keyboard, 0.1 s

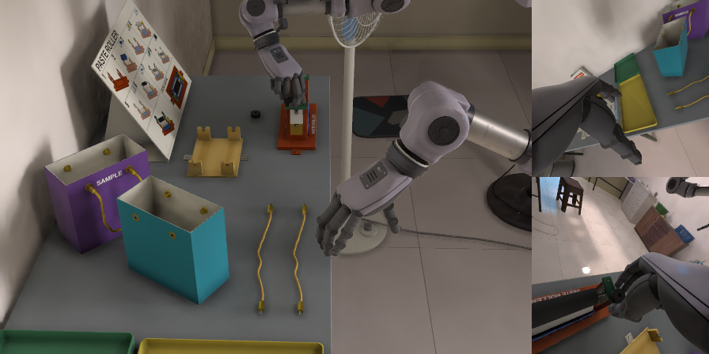R 27 910 1644, 0 100 0, 62 0 -78, 31, tips 15 24 125, 23 70 125, 5 70 125, -11 40 66, -27 38 59. L 122 754 925, 0 100 0, 98 0 19, 96, tips 15 12 123, 26 -105 124, 5 -106 125, -16 -106 122, -40 -102 103. Base. Camera 1041, -2 57 82, 100 3 0

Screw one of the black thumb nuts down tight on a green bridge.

R> x10 thumb 0 1 0 index 0 -2 0 middle 0 -1 0
